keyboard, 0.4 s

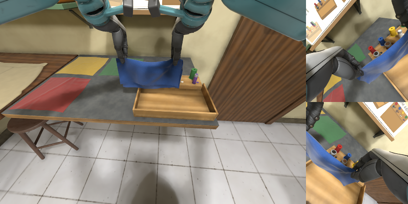R 77 163 358, 0 100 0, 7 0 100, 0, tips 15 40 124, 21 53 125, 4 53 123. L -108 162 372, 0 100 0, -6 0 -100, 0, tips 16 -39 125, 21 -54 125, 4 -53 124. Base. Head 4 46. Camera 353, 0 72 69, 100 0 0

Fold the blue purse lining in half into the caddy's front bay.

R> d53 f2 w20 L> d54 f2 w19
